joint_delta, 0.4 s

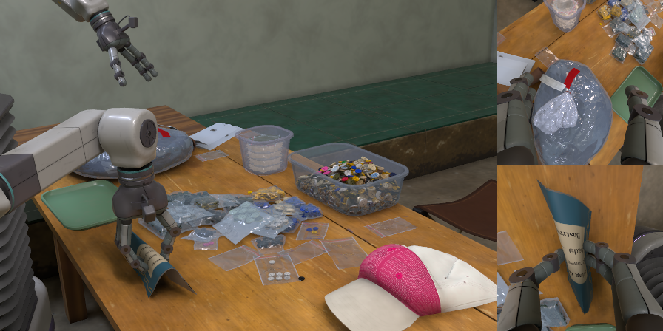R joints 35 42 -51 124 32 -92 -138, 490 -189 46, 3 1 -100, -96 -29 -3, 24, tips 0 -29 146, 12 12 148, -12 13 148. L joints 64 119 -79 126 -52 22 -138, 474 425 239, 45 -32 -84, -44 -89 10, 126, tips 0 76 145, 12 -74 147, -12 -74 147. Torso joints 45. Camera 549 -1233 590, 11 93 -34, 99 -13 -4

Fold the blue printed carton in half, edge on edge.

R498504501506501498502484t500502499i500492498m500490499 Lt500499500i500500500m500499500
